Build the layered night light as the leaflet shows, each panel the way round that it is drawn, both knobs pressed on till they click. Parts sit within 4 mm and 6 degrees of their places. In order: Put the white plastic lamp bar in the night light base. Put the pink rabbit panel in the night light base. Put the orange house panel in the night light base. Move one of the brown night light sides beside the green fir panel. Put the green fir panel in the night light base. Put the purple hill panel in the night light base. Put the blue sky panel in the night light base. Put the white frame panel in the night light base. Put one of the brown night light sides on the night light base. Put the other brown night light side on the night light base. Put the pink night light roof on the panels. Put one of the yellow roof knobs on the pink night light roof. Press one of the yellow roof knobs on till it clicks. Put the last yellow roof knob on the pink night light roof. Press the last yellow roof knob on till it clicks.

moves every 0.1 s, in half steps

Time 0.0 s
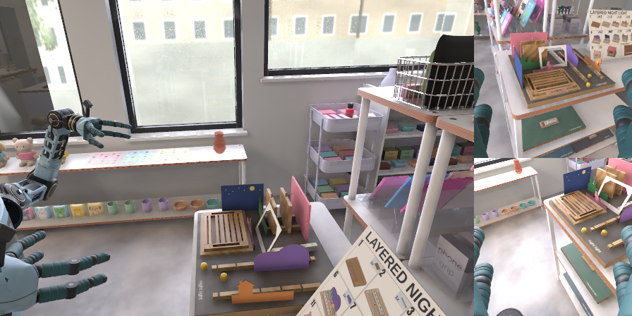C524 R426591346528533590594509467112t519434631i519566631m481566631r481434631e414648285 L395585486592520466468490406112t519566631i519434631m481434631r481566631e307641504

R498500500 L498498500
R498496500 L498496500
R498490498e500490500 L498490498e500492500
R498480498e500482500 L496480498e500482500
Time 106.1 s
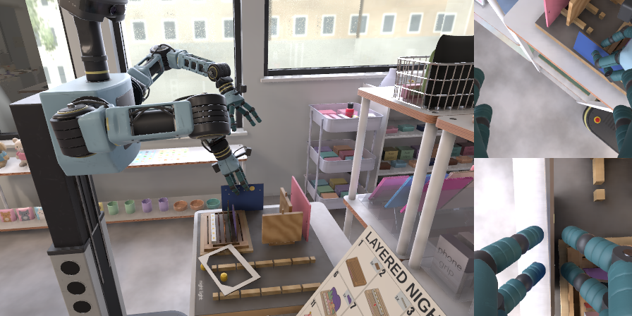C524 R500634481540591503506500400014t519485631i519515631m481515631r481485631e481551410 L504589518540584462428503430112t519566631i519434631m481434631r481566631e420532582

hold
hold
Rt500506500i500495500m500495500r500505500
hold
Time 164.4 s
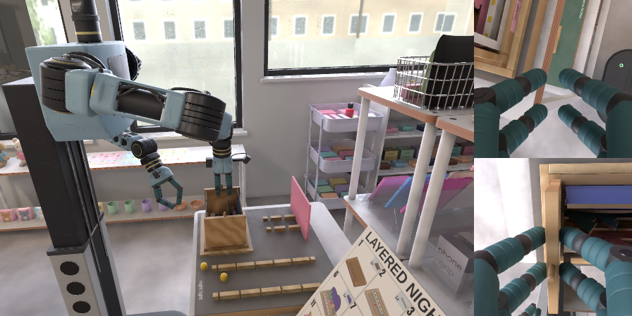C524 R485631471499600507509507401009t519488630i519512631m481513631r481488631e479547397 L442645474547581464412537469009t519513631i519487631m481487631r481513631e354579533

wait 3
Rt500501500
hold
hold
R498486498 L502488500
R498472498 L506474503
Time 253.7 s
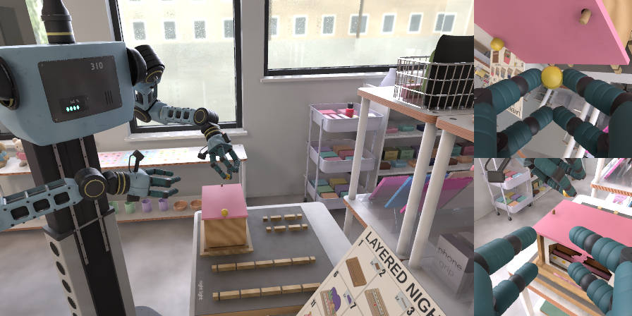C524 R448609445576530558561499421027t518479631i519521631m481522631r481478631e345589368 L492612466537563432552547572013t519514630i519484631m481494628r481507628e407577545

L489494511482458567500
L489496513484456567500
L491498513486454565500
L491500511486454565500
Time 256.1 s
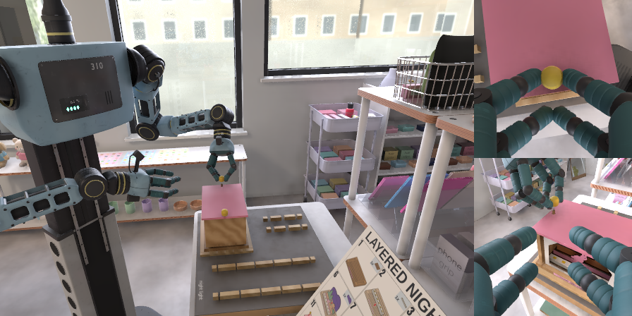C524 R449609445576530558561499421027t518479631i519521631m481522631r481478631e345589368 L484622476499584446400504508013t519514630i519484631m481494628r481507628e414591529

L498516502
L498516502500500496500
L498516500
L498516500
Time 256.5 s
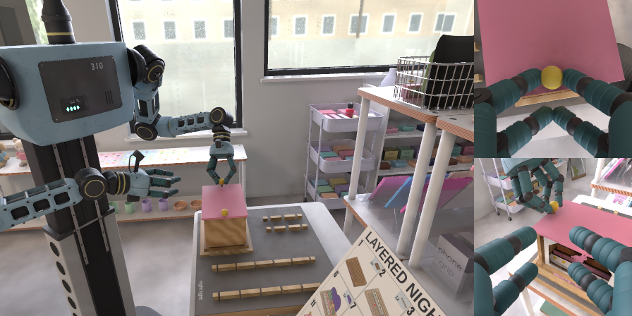C524 R449609445576530558561499421027t518479631i519521631m481522631r481478631e345589368 L484625476500584446400505508013t519514630i519484631m481494628r481507628e412590529

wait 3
L498500500
hold
hold
Lt500496499i500507498m500502499r500498499
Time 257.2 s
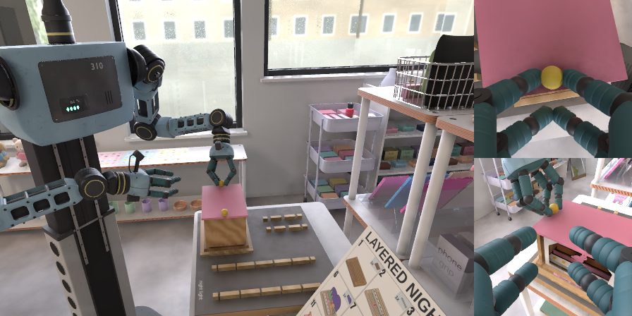C524 R449609445576530558561499421027t518479631i519521631m481522631r481478631e345589368 L484626476501584446400506508013t519514630i519484631m481494628r481507628e412590529

Lt500501500i500501500m500499500r500499500
Lt500502500i500498500m500498500r500502500
Lt500504500i500496500m500496500r500504500
Lt500508500i500493499m500490501r500511501
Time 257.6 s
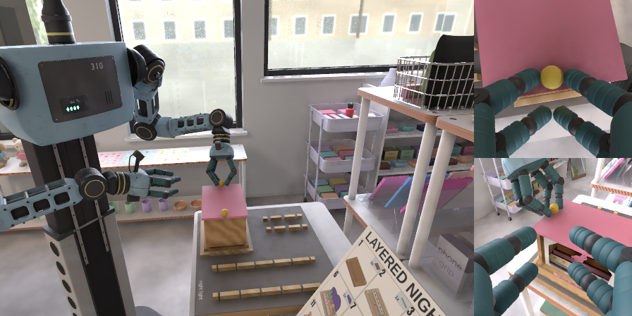C524 R449609445576530558561499421027t518479631i519521631m481522631r481478631e345589368 L484626476501584446400506508020t519517630i519481631m481491628r481509628e412590529

Lt500509500i500493500m500488502r500512502
Lt500508500i500497500m500490502r500511502
Lt500506501m500493502r500507502
hold
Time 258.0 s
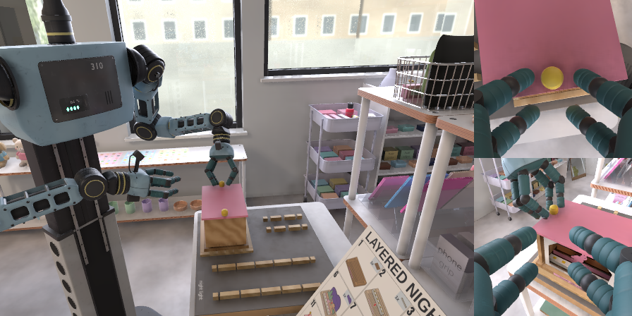C524 R449609445576530558561499421027t518479631i519521631m481522631r481478631e345589368 L484626476501584446400506508032t519525630i519477631m481480630r481520630e412590529

Lm500497501r500503501
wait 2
L498492500
L498482500t499501501
L498474500502500500500t499499500
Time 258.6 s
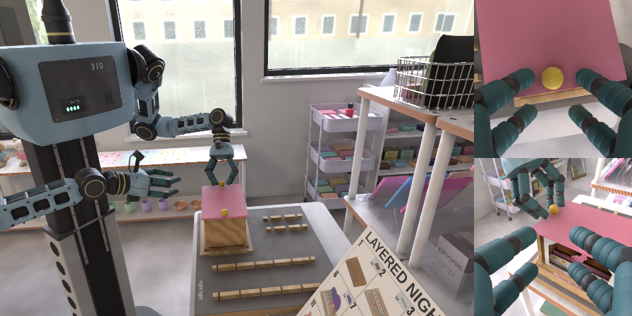C524 R449609445576530558561499421027t518479631i519521631m481522631r481478631e345589368 L484625476501584446400506508034t519527631i519477631m481477631r481523631e412590529

L498470502506500501500t500497500
L500470502510500501500t500497500
L500472502514500499500
L500482500
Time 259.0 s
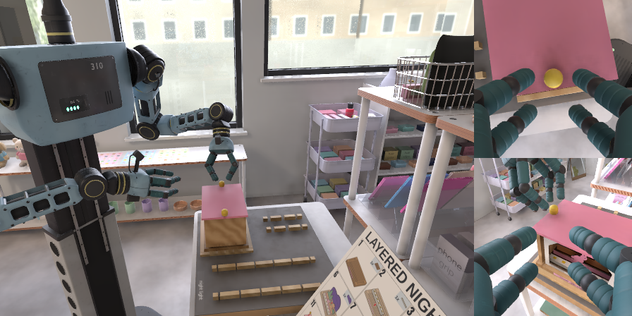C524 R448609445576530558561499421027t518479631i519521631m481522631r481478631e345589368 L484620476501587450400505508031t518524631i519477631m481477631r481523631e415590530

L498490500
hold
hold
hold
Lt500494500i500505500m500505500r500495500
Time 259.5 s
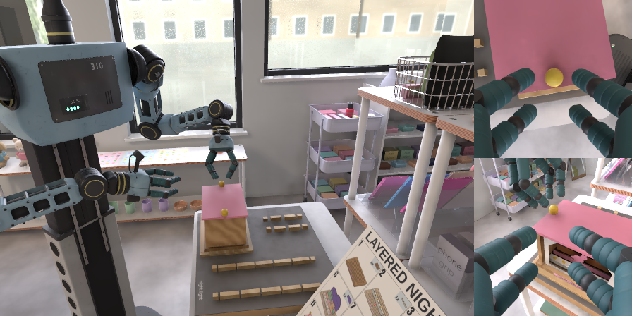C524 R449609445576530558561499421027t518479631i519521631m481522631r481478631e345589368 L484619476501588453400505508030t518523631i519477631m481477631r481523631e416590531

hold
Lt500494499m500505500
Lt500494499i500505500m500505500r500495500
Lt500494500m500505500r500495500
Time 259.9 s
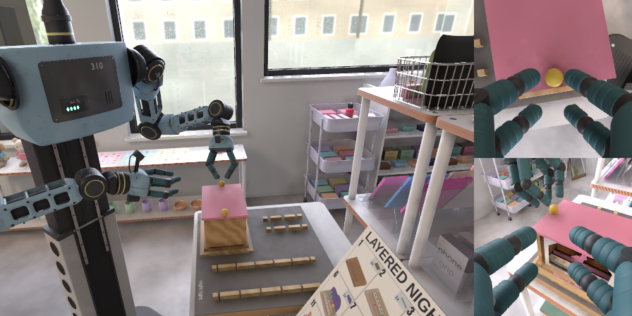C524 R449609445576530558561499421027t518479631i519521631m481522631r481478631e345589368 L484619476501588452400505508018t518516631i519482631m481483631r481518631e416590531

Li500504500m500505500
Lt500496500i500505500m500505500r500495500
Lt500495500m500505500r500495500
Lt500495500i500504500m500505500
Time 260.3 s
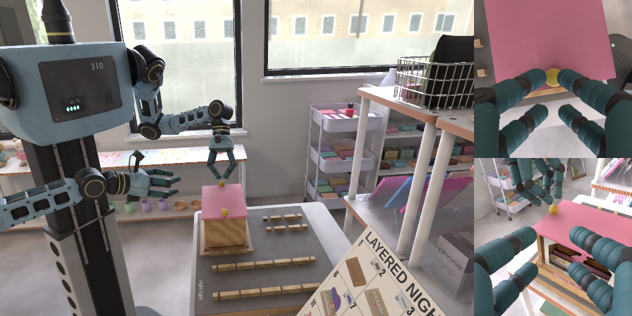C524 R449609445576530558561499421027t518479631i519521631m481522631r481478631e345589368 L484619476501588452400505508007t518510631i519487631m481489631r481512631e416590531

Lt500495500i500505500m500505500r500495500
Lt500496500m500505500r500495500
Li500505500m500505500r500495500
Li500505500m500503500r500496500
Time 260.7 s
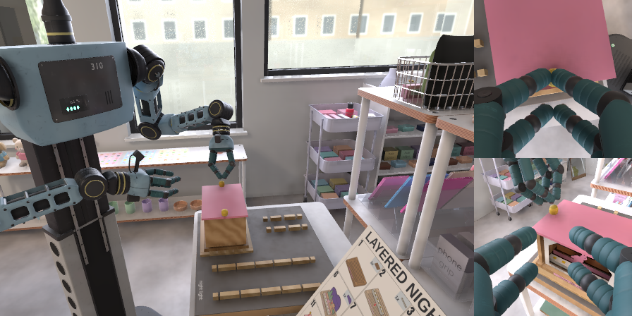C524 R449609445576530558561499421027t518479631i519521631m481522631r481478631e345589368 L484619476501588452400505508000t518506631i519492631m481494632r481507631e416590531

Lt500497499i500503499m500503499r500497499
Lt500495498i500505497m500506497r500494497
Li500505497
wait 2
L498504500
L498508498
L498510498
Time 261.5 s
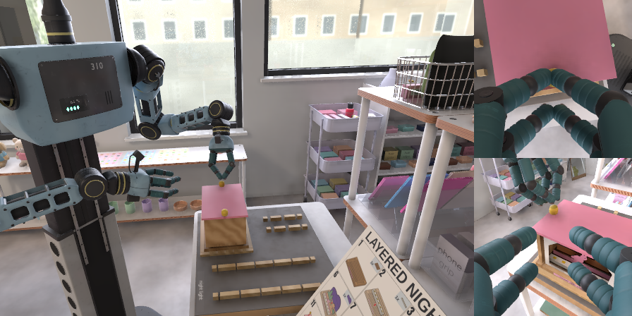C524 R449609445576530558561499421027t518479631i519521631m481522631r481478631e345589368 L484620476501588452400505508000t518504631i519492631m481494631r481507631e415590531

L498510498r500495498
L496512500i500505498
L496512500t500497499m500505498
L496512500
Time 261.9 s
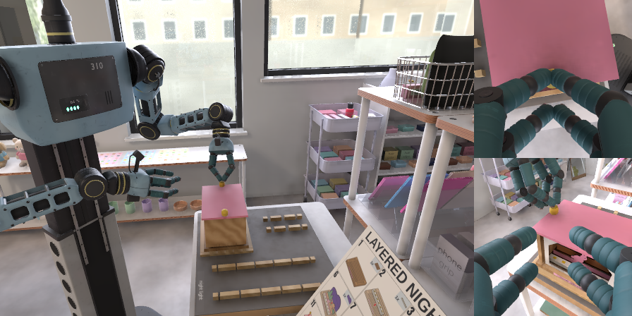C524 R449609445576530558561499421027t518479631i519521631m481522631r481478631e345589368 L484621476501588452400505508000t518504631i519492631m481494631r481507631e415590531

L498514500t500489494i500519490m500518490r500482490
Lt500486492i500523487m500522486r500478487
Lt500490494i500517491m500516491r500484491
Lt500494497i500511495m500510495r500491495
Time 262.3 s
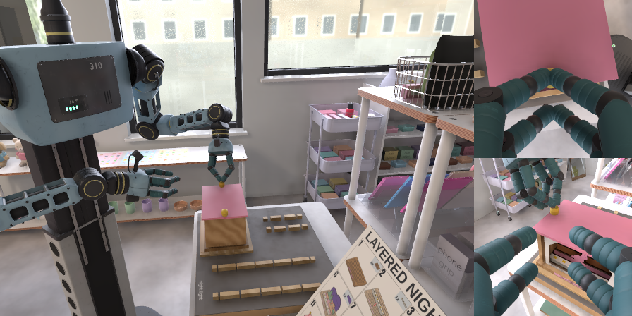C524 R448609445576530558561499421027t518479631i519521631m481522631r481478631e345589368 L484622476501588452400506508000t519503630i519492631m481495630r481506630e414590531

Lt500496499i500508497m500507497r500493497
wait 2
L500512500t499495498i500509496m500508496r500491496
L500514500
L500516500
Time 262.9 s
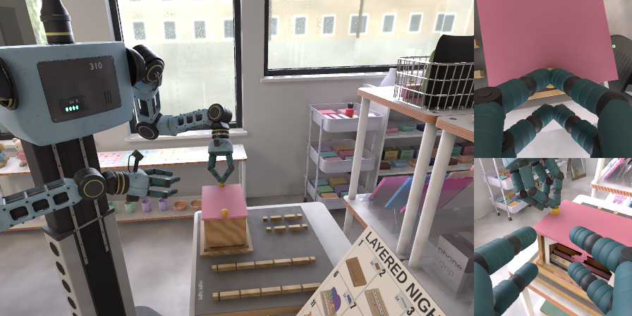C524 R448608445576530558561499421027t518479631i519521631m481522631r481478631e345589368 L484622476501587451400506508000t519503630i519491631m481495631r481507631e414590531

L500518498
hold
L502518500504500502500
hold
hold
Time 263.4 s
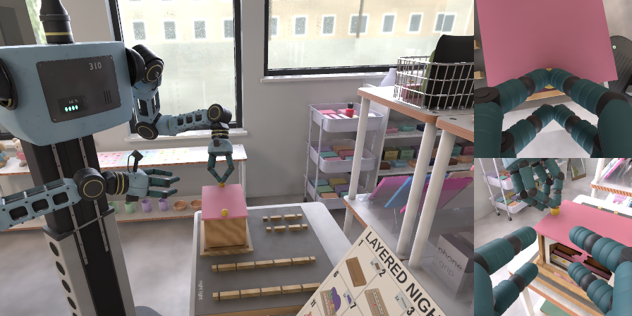C524 R448608445576530558561499421027t518479631i519521631m481522631r481478631e345589368 L484622476501587451401506508000t519503630i519490630m481495631r481507631e414590530

L506510503506500505500
L508504505508498505500i500510497m500508497r500492497
Lt499501500i500505498m500502498r500497498
L506504503t499511501i500495500m500492500r500507500
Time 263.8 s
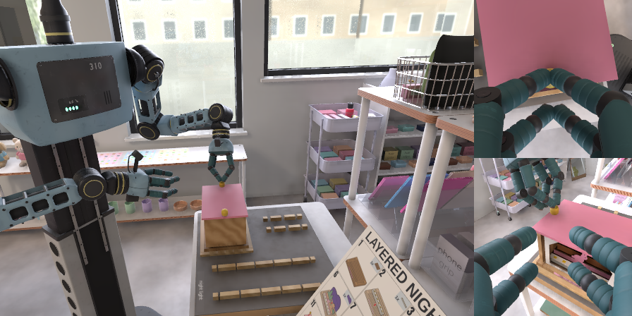C524 R448609445576530558561499421027t518479631i519521631m481522631r481478631e345589368 L484622476500588453400504508000t519504630i519492630m481494631r481507631e415590531

Lt500517501i500488501m500485500r500514500
Lt500517501i500487501m500485501r500514501
L500500500502500500500t500510500
Lt500503500m500495500
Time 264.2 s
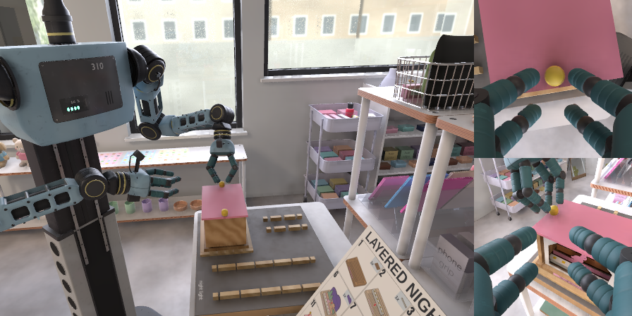C524 R449609445576531558561499421027t518479631i519521631m481522631r481478631e345589368 L485623476500589454400503507025t519521631i519480631m481480631r481520631e416591531

Lr500502500
hold
hold
L498506500
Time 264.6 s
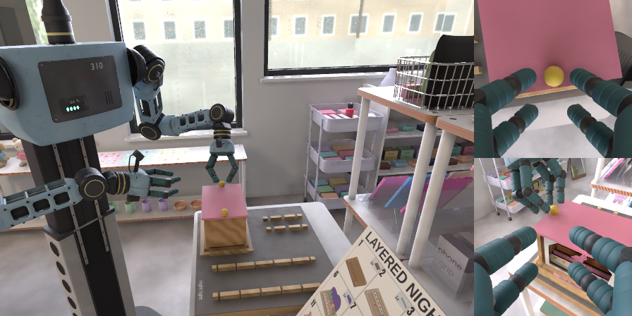C524 R448609445576530558561499421027t518479631i519521631m481522631r481478631e345589368 L485623476500589454400503507027t519522631i519478631m481478631r481522631e416590531

L498512498
L496516498
L496516498
hold
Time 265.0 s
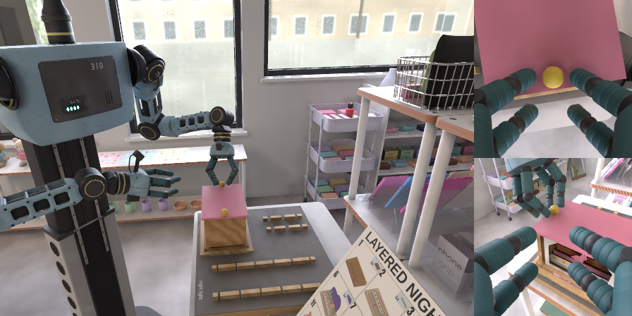C524 R449609445576530558561499421027t518479631i519521631m481522631r481478631e345589368 L484625476499589454400503508027t519522631i519478631m481478631r481522631e415590530

hold
hold
Lt500495500i500505500m500505500r500494500
hold
Lt500495500i500505500m500505500
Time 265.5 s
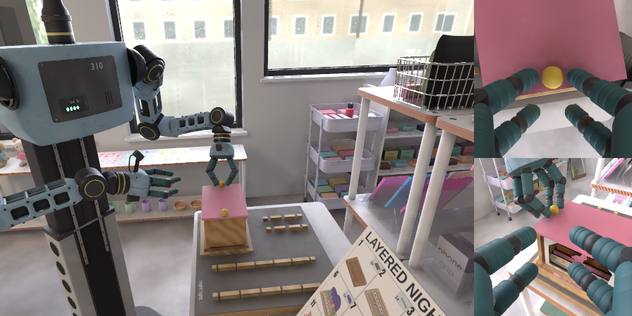C524 R448609445576530558561499421027t518479631i519521631m481522631r481478631e345589368 L484626476500589454400503508021t519518631i519481631m481481631r481518631e415590530

Lt500497499i500505499m500504499r500495499
Lt500490496i500516494m500515494r500484494
Lt500488496i500518493m500517493r500483493
Lt500492497i500513495m500511496r500490495
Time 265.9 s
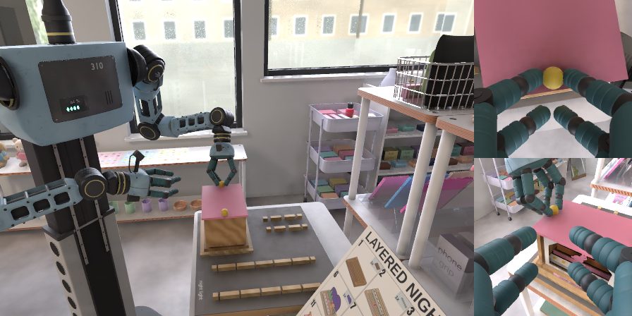C524 R449609445576530558561499421027t518479631i519521631m481522631r481478631e345589368 L485626476500589454400503507014t519515630i519485631m481493627r481506628e415590530

L498496500t500492497m500504499r500496498
L498492500t500493498i500511496m500502500r500498499
Lt500494498i500510496m500501500r500499500
Li500509497m500501500
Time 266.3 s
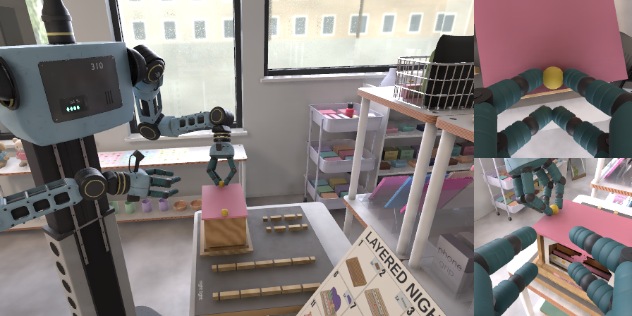C524 R449609445576530558561499421027t518479631i519521631m481522631r481478631e345589368 L484625476500589454400503508014t519515630i519485631m481493628r481506628e415590530

Lt500495498i500508497m500499500r500500501
Lr500501500
Lt500496499i500507498
Li500506498m500499500r500501500
hold
L498500502i500507497
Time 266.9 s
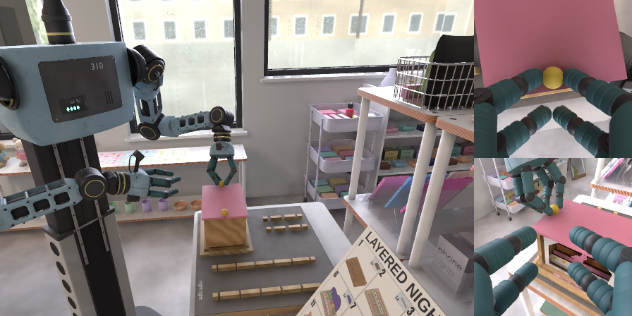C524 R449609445576530558561499421027t518479631i519521631m481522631r481478631e345589368 L485625476500589454400503508015t519515631i519484631m481491628r481508628e415590530

L498504500
L498506500t500497499i500504499m500498501r500502501
L498506500
hold
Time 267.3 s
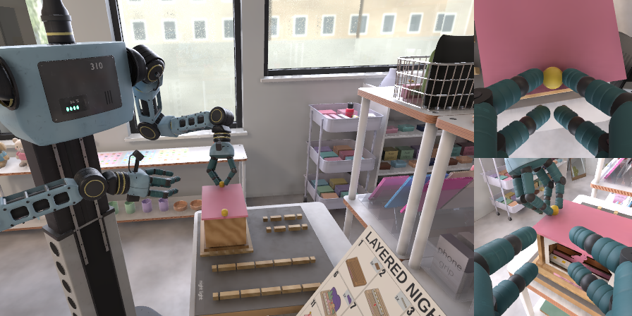C524 R448609445576530558561499421027t518479631i519521631m481522631r481478631e345589368 L484625476500589454400504508014t519515631i519485631m481490629r481509629e415590530

Lt500499500i500502499m500500501r500501500
Lt500501500i500500499m500501499r500499499
Lt500502500i500498499m500499499r500501499
Lt500504500i500496500m500496499r500504500
Lt500507500i500493500m500491501r500510501
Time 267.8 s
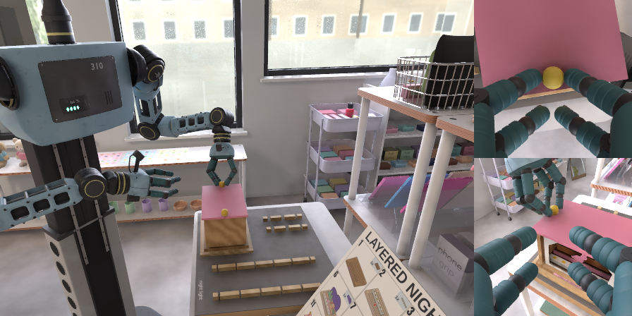C524 R449609445576530558561499421027t518479631i519521631m481522631r481478631e345589368 L485626476500589454400503507018t519517631i519482630m481489628r481510628e415590530

Lt500508500i500495501m500491502r500511502
Lt500508501m500492502r500509502
Lt499506501m500494502r500506502
Lm500496501
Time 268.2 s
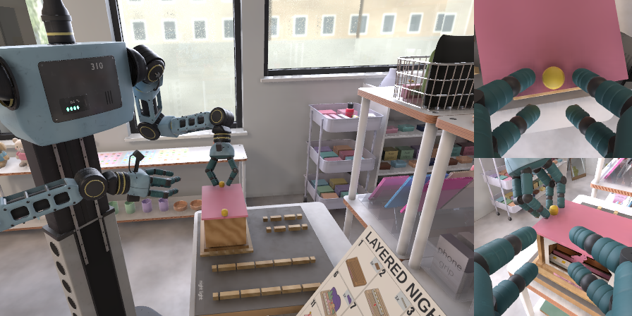C524 R449609445576530558561499421027t518479631i519521631m481522631r481478631e345589368 L485626476500589454400503507031t519524631i519477631m481479631r481521631e415590530

hold
hold
R494498497t500488500i500512500m500512500r500489500 L498488502r500501500
R490496495t500478500i500522500m500521500r500479500e488498501 L498476504t500509500i500493500m500493500r500508500
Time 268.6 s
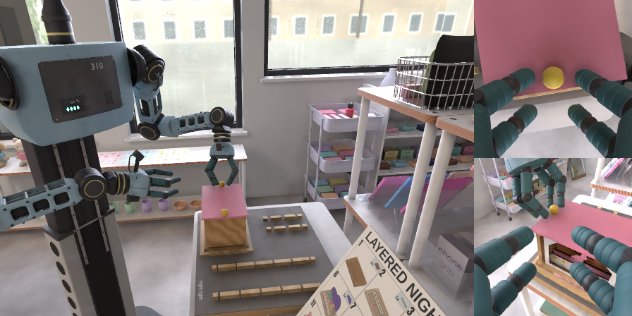C524 R448609445576530558561499421038t518472631i519527631m481527631r481473631e345589368 L484625476499589454400503507033t518527631i519477631m481477631r481523631e415590530

R485494491e480494498 L497458506t500519500i500481500m500481500r500519500
R479490486e474490496 L499444512t500516500i500481500m500481500r500519500
R472490481e467486493 L497424528t500509500e521480536
R468488477i500502500e461482492 L498408546e528458569
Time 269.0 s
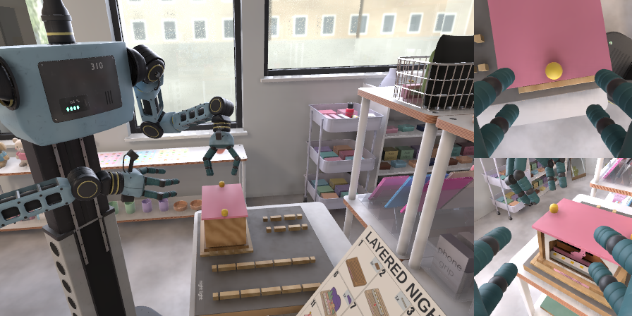C524 R445607442576531558561499421069t518457631i519543631m481542631r481458631e341588367 L485615479500589454400504507068t518543631i519459631m481459631r481541631e417590532

R466486475e459480492 L496398566e525436593
R466486477m500501500e459478492 L494396580e517424594
R468488479e463478490 L494408584e505430577
R472488481e469478491 L494424580e494436560
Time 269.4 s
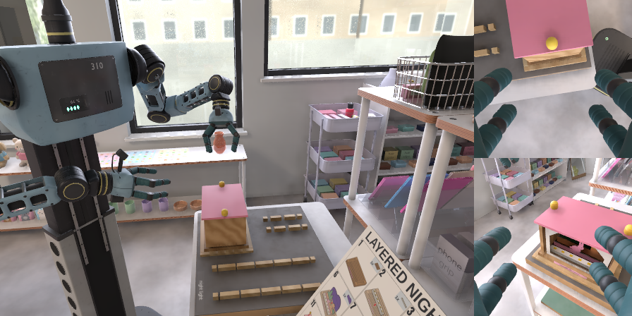C524 R440605439576531558561499421070t518457631i519543631m481542631r481457631e334584366 L484601490500589454400504507069t518543631i519458631m481458631r481542631e420579547

R477490484e475484494 L496448564e490456539
R485494487e480488496 L497470548
R491498491e488494499 L499486530
Re494496499
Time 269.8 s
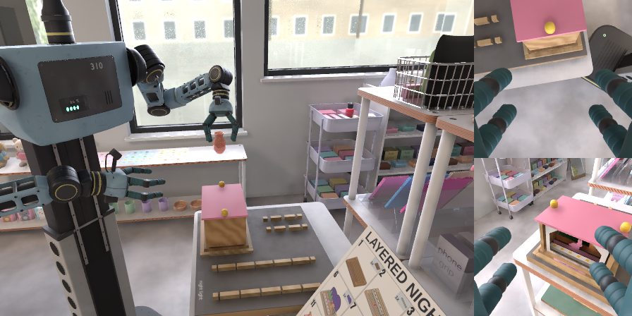C524 R437604436576530558561499421070t518457631i519543631m481543631r481457631e330582365 L484594500500589454400504508069t518543631i519457631m481458631r481542631e418573551

hold
L498500500
hold
hold
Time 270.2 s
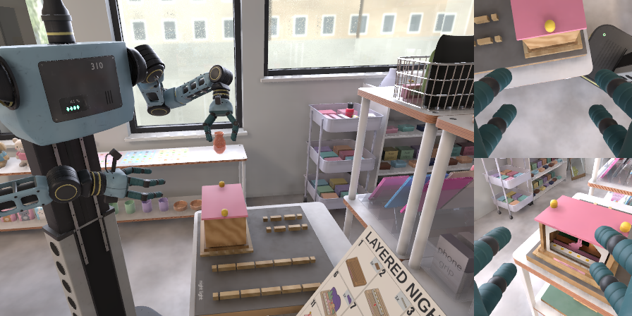C524 R437604436576530558561499421070t518457631i519543631m481543631r481457631e330582365 L484594500500589454400503508069t518543631i519458631m481458631r481542631e418573552

hold
hold
R498500498
hold
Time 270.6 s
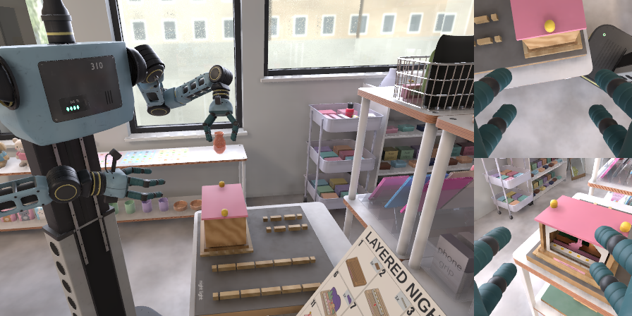C524 R437604436576530558561499421070t518457631i519543631m481543631r481457631e330582365 L484594500500589454400503508069t518543631i519458631m481458631r481542631e418573552

hold
hold
hold
hold
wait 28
done
